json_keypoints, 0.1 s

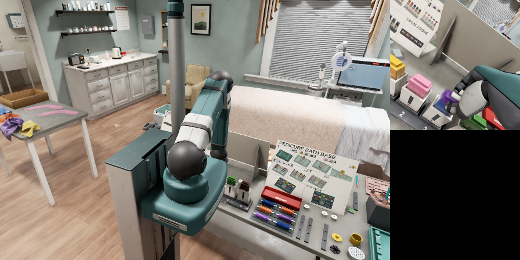R 13 492 164, -14 4 -99, 14 99 2, 8, tips 14 31 124, 15 64 125, 7 45 63. Base. Camera 309 -497 958, -36 81 -46, 91 42 1
{"arm": {"points": [29.9, 488.0, 282.2, 10.7, 478.5, 163.3, 14.5, 506.3, 163.8], "thumb": [14.2, 31.2, 123.5], "index": [15.1, 63.7, 124.7], "middle": [6.7, 44.7, 62.7]}, "base": [0.0, 0.0, 0.000]}

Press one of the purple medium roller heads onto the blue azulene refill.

{"arm": {"points": [29.0, 488.0, 283.6, 10.3, 481.9, 164.8, 13.0, 501.7, 165.0], "thumb": [16.5, 53.2, 115.6], "index": [19.0, 41.1, 116.4], "middle": [6.6, 44.8, 62.7]}, "base": [0.2, 0.0, 0.000]}
